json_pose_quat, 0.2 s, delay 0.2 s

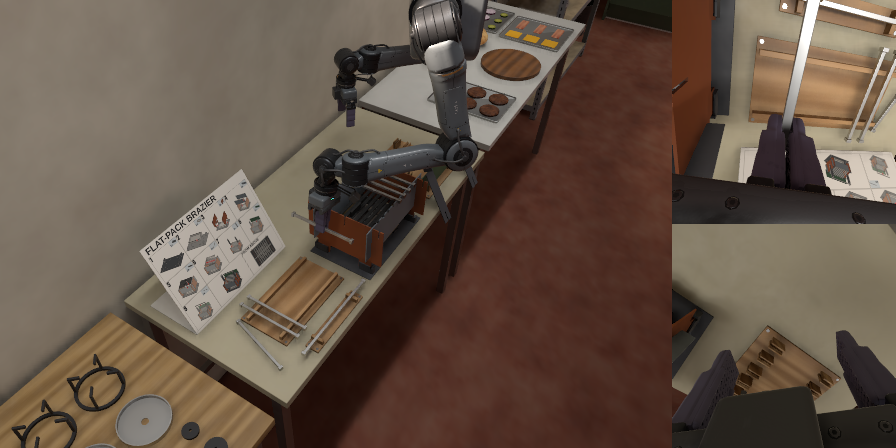R 275 -161 233, 0 0 -100, 34 -94 0, 94. L 317 378 204, 9 16 -98, 49 85 19, 7. Base. Camera 196 1592 1389, 5 -72 -69, -100 -6 0
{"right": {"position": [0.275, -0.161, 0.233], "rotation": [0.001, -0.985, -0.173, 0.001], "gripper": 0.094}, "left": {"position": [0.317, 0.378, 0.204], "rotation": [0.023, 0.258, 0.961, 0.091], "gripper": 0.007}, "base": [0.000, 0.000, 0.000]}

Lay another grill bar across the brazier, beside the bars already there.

{"left": {"position": [0.264, 0.301, 0.235], "rotation": [0.013, 0.259, 0.965, 0.049], "gripper": 0.000}}
